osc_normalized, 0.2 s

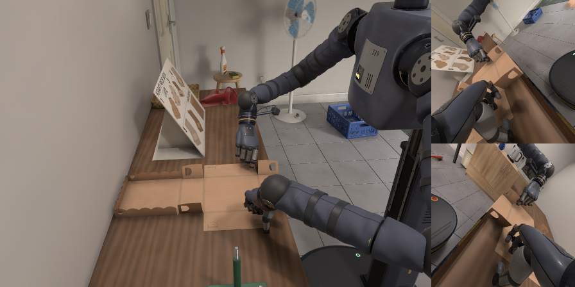R 417 -126 2, 12 5 -99, -5 100 5, 29, tips 16 17 107, 16 78 108, 6 43 74, -10 41 66, -22 39 60. L 404 160 4, 12 -4 -99, -4 100 -4, 29, tips 16 -17 107, 16 -78 108, 6 -44 75, -10 -40 66, -21 -39 60. Base. Camera 497 826 636, 3 -87 -50, -100 -1 -5

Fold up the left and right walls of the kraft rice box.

[-0.003, 0.039, -0.012, -0.005, 0.003, -0.013, 0.41, 0.000, 0.000, 0.000, 0.000, 0.000, 0.000, 0.000, 0.000, 0.000, 0.000, 0.000, 0.000, 0.000, 0.000, 0.000, 0.017, 0.037, -0.005, -0.008, 0.004, -0.015, 0.40, 0.000, 0.000, 0.000, 0.000, 0.000, 0.000, 0.000, 0.000, 0.000, 0.000, 0.000, 0.000, 0.000, 0.000, 0.000, 0.000, 0.000, 0.000]
